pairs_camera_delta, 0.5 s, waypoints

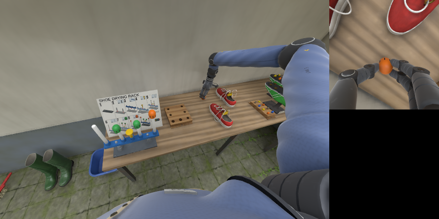R 385 -136 1068, 1 67 75, -65 57 -50, 24, tips 0 -22 176, 15 25 178, -15 24 178. Base. Head -10 47. Camera 763, 0 -67 -74

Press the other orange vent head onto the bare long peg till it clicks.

position x=-70 y=-21 z=-93 rotation rx=-0.3 ry=-0.4 rz=+0.3 grip=-16 thumb thumb_x=+0 thumb_y=+41 thumb_z=-24 index index_x=+0 index_y=-35 index_z=-16 middle middle_x=+0 middle_y=-33 middle_z=-15 | base forward=+0 left=+0 turn_left=+0.0
